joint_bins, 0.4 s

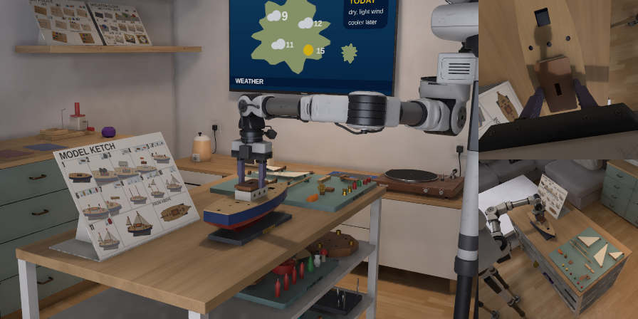R joints -80 97 92 95 84 88 74, 693 290 142, 0 0 -100, -100 -3 0, 56. Torso joints 636. Base. Camera -153 1639 521, 54 -82 -19, -84 -55 0

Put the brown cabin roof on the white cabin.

128 126 130 128 130 126 128 107 128 128 128 128
